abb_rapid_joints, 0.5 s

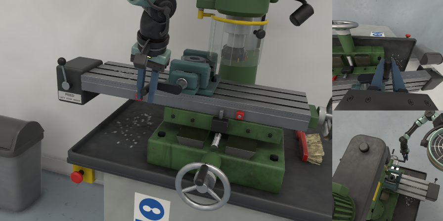R joints 46 88 -115 101 102 -59 -41, 422 83 244, -16 28 -95, -99 0 17, 18. Torso joints 705. Camera 676 -627 539, -25 88 -40, 95 30 7
MoveAbsJ [45.9,88.1,-115.4,100.9,102.5,-58.6,-40.9], vmax, fine, tool0;
g_MoveTo 17.8;
Set_torso [705.2];

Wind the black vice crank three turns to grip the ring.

MoveAbsJ [41.1,92.7,-107.0,89.1,112.7,-68.7,-47.9], vmax, fine, tool0;
g_MoveTo 13.8;
